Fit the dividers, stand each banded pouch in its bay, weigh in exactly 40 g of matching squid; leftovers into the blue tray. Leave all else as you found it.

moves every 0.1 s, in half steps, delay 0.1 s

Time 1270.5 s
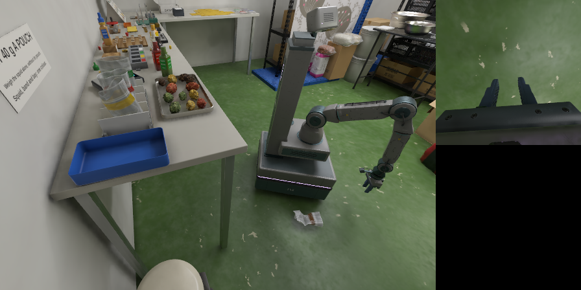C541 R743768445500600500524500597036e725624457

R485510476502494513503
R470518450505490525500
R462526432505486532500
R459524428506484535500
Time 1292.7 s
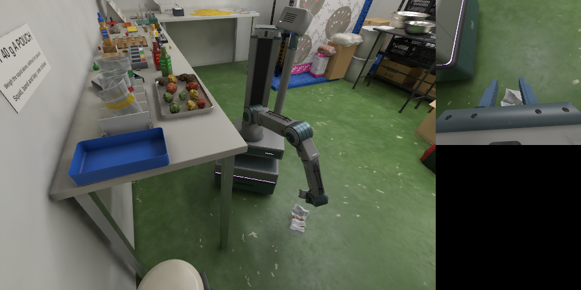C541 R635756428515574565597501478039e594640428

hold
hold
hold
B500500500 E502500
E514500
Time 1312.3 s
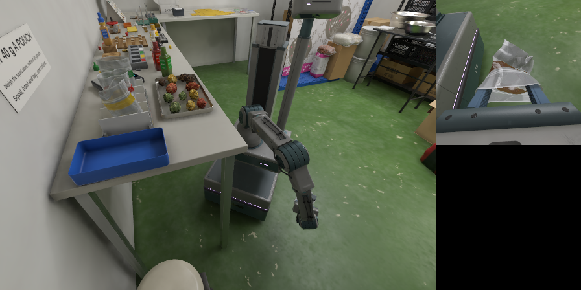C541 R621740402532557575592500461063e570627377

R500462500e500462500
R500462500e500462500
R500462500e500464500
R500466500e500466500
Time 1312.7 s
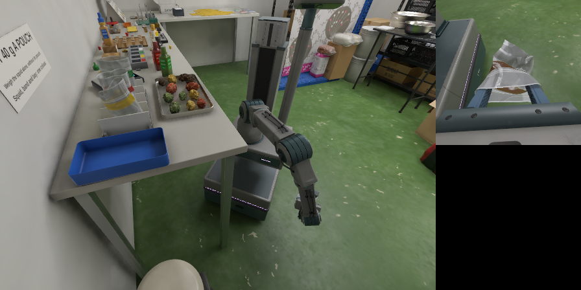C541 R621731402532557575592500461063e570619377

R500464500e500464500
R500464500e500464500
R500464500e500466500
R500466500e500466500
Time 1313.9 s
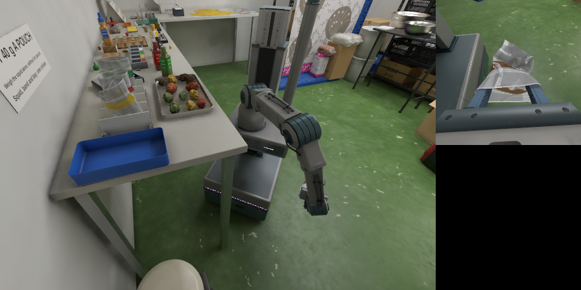C541 R621710402532557575592500461063e570598377

R500460500e500460500
R500460500e500460500
R500460500e500460500
R500460500e500460500
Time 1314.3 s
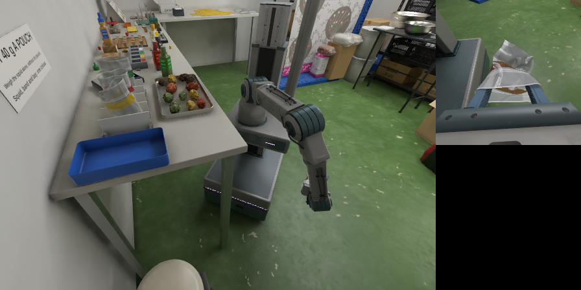C541 R621702402532557575592500461063e570590377

R500460500e500460500
R500462500e500462500
R500462500e500462500
R500460500e500460500
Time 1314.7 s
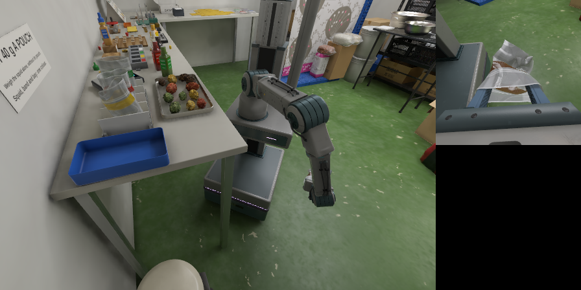C541 R621694402532557575592500461063e570582377

R500458500e500458500
R500458500e500458500
R500458502e500458500
R500458502e500458500
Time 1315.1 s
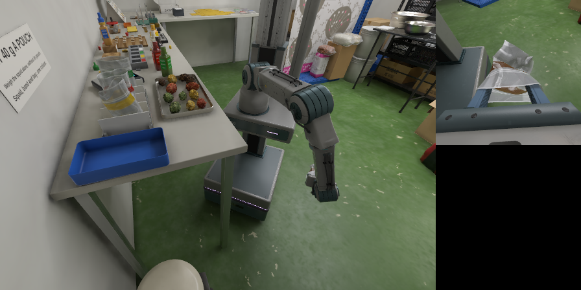C541 R621686402532557575592500461063e571574377

R500458500e500458500
R498458500e500458500
R498458500e500458500
R500458500e500458500
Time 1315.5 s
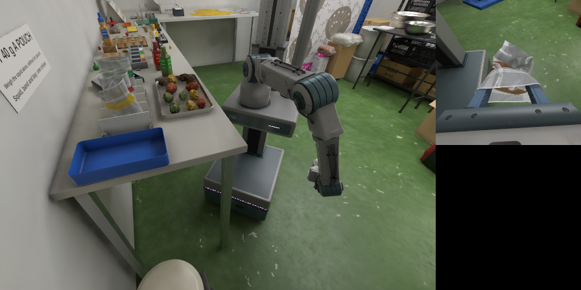C541 R621677402532557575592500461063e571565377

R500460500e500460498
R500466500e500466498
R500474500e500474498
R500482500e504482500
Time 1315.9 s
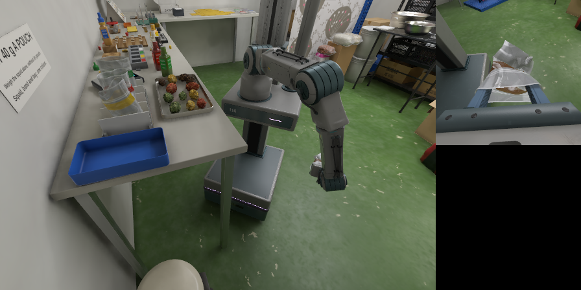C541 R621670402532557575592500461063e571557377

R500488500e498488500
Re500496500
hold
hold
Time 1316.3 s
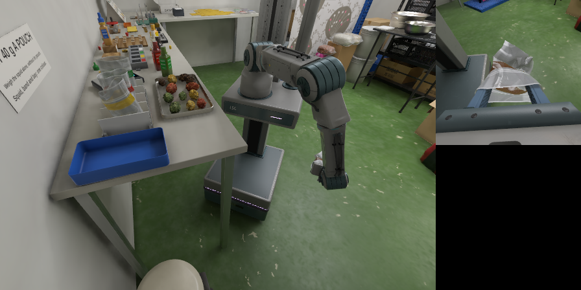C541 R621668402532557575592500461063e571555377

hold
R500492500e500492500
R500480500e500482500
R500468500e500468500
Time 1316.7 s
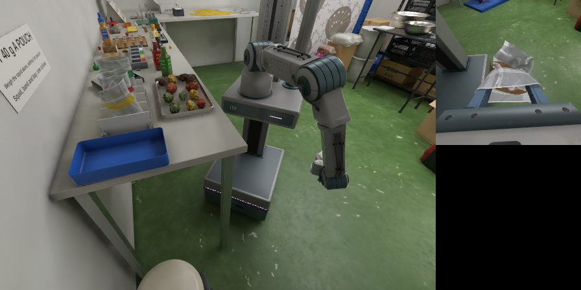C541 R621667402532557575592500461063e571554377

R500460502e500460500
R500450500e498450500
R498440500e498442502
R498446500e498448502
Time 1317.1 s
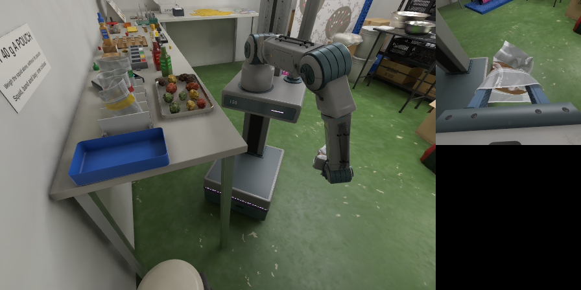C541 R622660402532557575592500461063e571546377

R500462502e500462500
R500462500e500462500
R500462500e500462500
R500462500e500462500
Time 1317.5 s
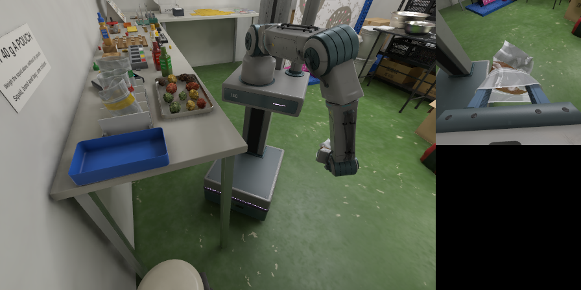C541 R621650402532557575592500461063e570537377

R500462500e502462500
R500460498e500460500
R500462500e500462500
R500460500e498460500
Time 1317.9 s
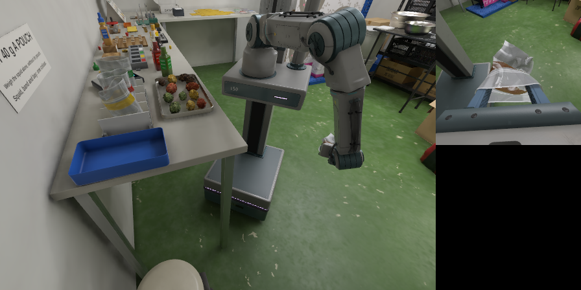C541 R621641402532557575592500461063e571529377

R500460500e500460500
R500458500e500458500
R500460500e500460500
R500460500e500460500
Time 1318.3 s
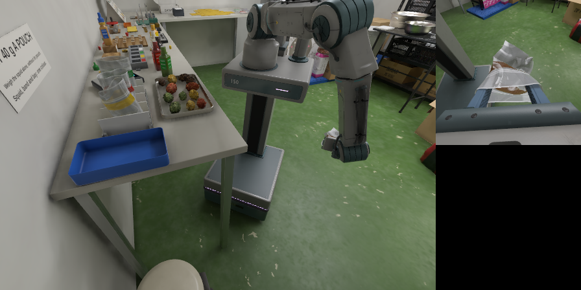C541 R621633402532557575592500461063e570521377

R498458502e500458500
R498456502e500456500
R500458500e500458500
R500466500e500466498
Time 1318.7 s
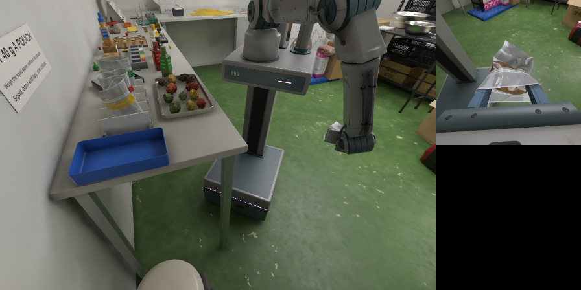C541 R621625402532557575592500461063e570512377

R500476500e502476498
hold
hold
hold
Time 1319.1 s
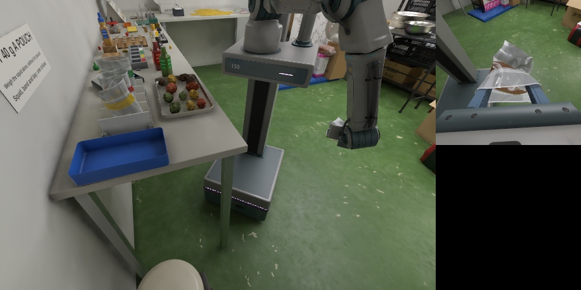C541 R621620402532557575592500461063e571507377

hold
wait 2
E497500
E481496
E454490
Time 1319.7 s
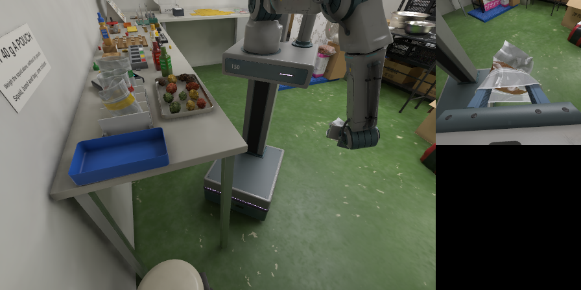C541 R621620402532557575592500461063e571507377

E420483
E387476
E361471
E344467
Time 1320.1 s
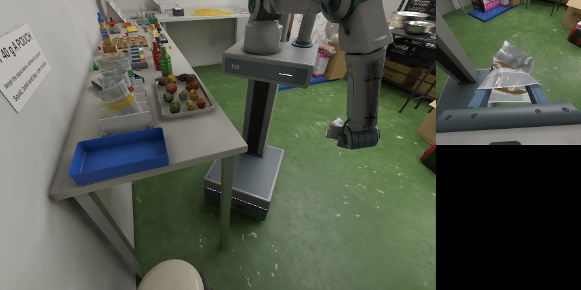C541 R621620402532557575592500461063e571507377

E338466
E343467
E359470
E385476
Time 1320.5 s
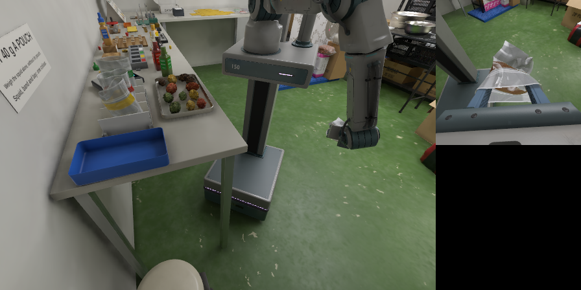C541 R621620402532557575592500461063e571507377

E419483
hold
hold
hold
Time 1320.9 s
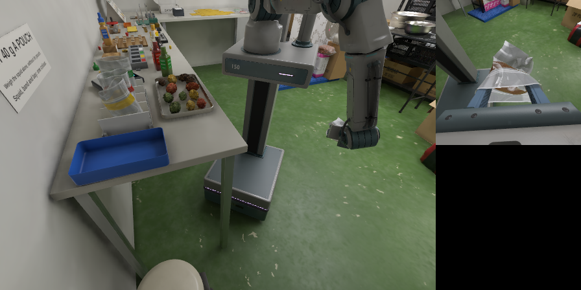C541 R621620402532557575592500461063e571507377

hold
hold
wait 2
R499470487496502501500
R498440475493504504500
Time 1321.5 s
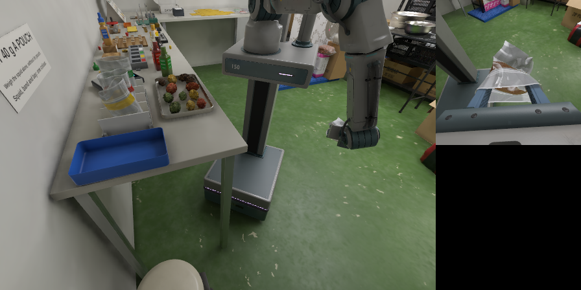C541 R621620402532557575592500461063e571507377

R498418467488506505500
R498414467488506505500
R498410462488506505500
R496410462488506507500
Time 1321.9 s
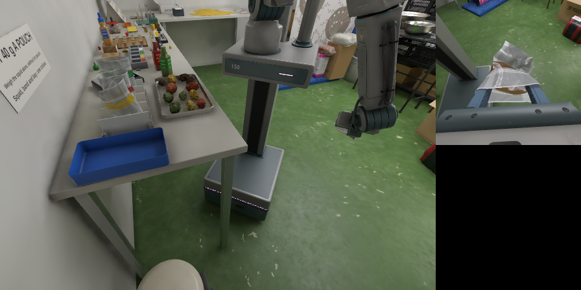C541 R621604395533564569590500457063e569491380

R491412463488508507500
R484412465487510509500
R468412465484514512500
R456410464479518515500
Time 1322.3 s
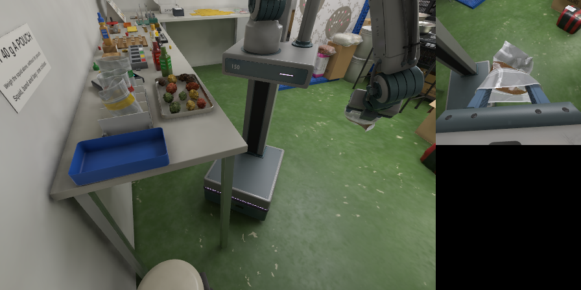C541 R619586388533572560587501451063e567473388

R448412463479520515500
R445412465479522517500
R441414466479522517500
R440414468479522517500
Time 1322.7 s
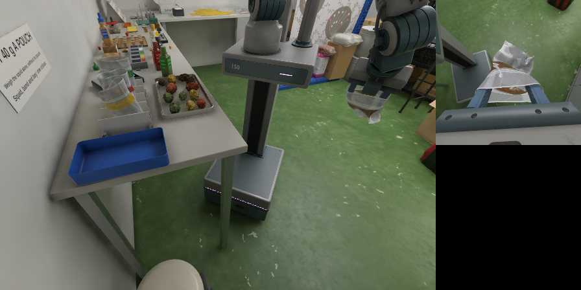C541 R608568380532584544579502439063e562454402

R433418470479522517500
R426422474478522519500
R418430481480524520500
R414438488485528519500
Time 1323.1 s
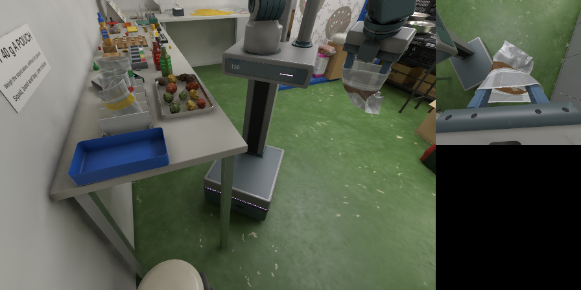C541 R594552374527593525568501427063e557440419

R409446493492534516500
R405454498494538515500
R401462507496538515500
R396468512496538515500
